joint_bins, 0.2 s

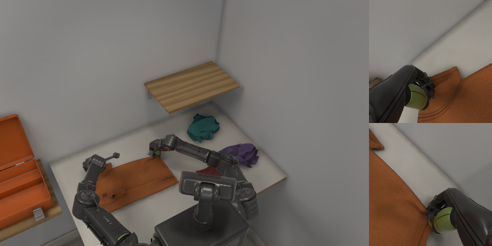R joints 61 28 -62 73 40 -63 36, 647 -160 14, 2 0 -100, 99 11 2, 0, tips 16 47 119, 21 60 124, 4 58 123, -13 59 122, -28 61 109. L joints 88 17 -113 50 -105 41 -131, 703 151 15, 0 0 -100, -100 0 0, 0, tips 16 -47 119, 21 -60 124, 4 -58 123, -13 -59 122, -28 -61 109. Torso joints 365. Base. Camera -413 395 1429, 59 -41 -70, -53 -85 5

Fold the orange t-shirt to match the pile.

127 129 128 130 127 127 129 0 128 129 127 128 127 128 129 127 128 128 127 128 128 126 128 129 130 127 132 126 128 131 0 128 126 127 128 129 127 129 129 128 128 130 128 128 129 128 128 128 128 128
